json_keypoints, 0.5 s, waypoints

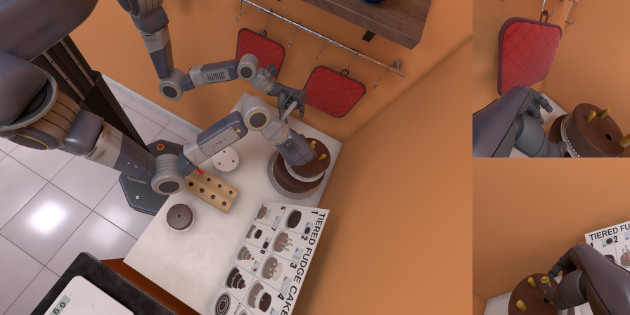R 666 -4 287, 52 49 -70, 69 -73 0, 1, tips 15 34 124, 16 57 126, 6 45 63, -10 43 56, -22 42 51. L 614 149 217, 53 -63 -56, -76 -65 0, 35, tips 15 -12 125, 15 -82 125, 6 -43 74, -10 -40 66, -21 -39 59. Base. Camera 461 -346 851, -1 40 -92, 96 25 10
{"right": {"points": [603.1, -63.2, 371.0, 658.2, 3.5, 287.1, 673.0, -12.1, 287.2], "thumb": [15.3, 34.3, 124.1], "index": [15.9, 56.7, 125.7], "middle": [6.3, 44.9, 62.8], "ring": [-10.4, 42.7, 55.8], "little": [-21.8, 41.5, 51.0]}, "left": {"points": [550.1, 225.0, 284.0, 593.1, 131.0, 217.0, 635.3, 166.8, 216.8], "thumb": [15.3, -12.1, 124.6], "index": [15.0, -81.7, 125.3], "middle": [6.3, -43.4, 73.8], "ring": [-9.9, -39.9, 65.8], "little": [-21.4, -39.2, 59.4]}, "base": [0.0, 0.0, 0.000]}

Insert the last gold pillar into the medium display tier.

{"right": {"points": [621.9, -52.1, 365.4, 677.3, 14.6, 281.8, 691.1, 0.2, 281.9], "thumb": [16.9, 45.0, 120.3], "index": [17.4, 45.9, 122.1], "middle": [6.2, 44.8, 63.3], "ring": [-10.6, 43.0, 55.6], "little": [-21.1, 40.7, 51.7]}, "left": {"points": [549.7, 224.6, 283.7, 592.8, 130.6, 216.8, 634.8, 166.2, 216.6], "thumb": [15.3, -12.0, 124.6], "index": [14.9, -81.4, 125.3], "middle": [6.3, -43.4, 74.6], "ring": [-9.9, -39.9, 65.6], "little": [-21.1, -39.2, 59.4]}, "base": [-0.3, -0.3, 0.000]}
